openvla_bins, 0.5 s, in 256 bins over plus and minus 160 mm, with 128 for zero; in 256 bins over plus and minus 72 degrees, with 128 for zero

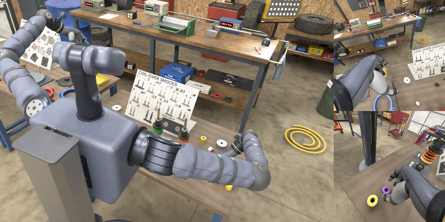R 249 298 1094, -11 97 23, -99 -13 8, 27, tips 15 18 124, 15 76 125, 6 43 75, -10 40 66, -21 39 60. L -462 -345 1267, 36 84 41, -40 53 -75, 47, tips 15 -4 124, 15 -89 125, 6 -43 74, -10 -40 66, -21 -39 59. Base. Camera 1687, 5 -80 -60

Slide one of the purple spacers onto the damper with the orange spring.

127 137 135 128 128 128 71 128 128 128 128 128 128 128 128 128 128 128 128 128 128 128 128 128 128 128 128 128 126 128 128 128 128 128 128 128 128 128 128 128 128 128 128 128 128 128 128
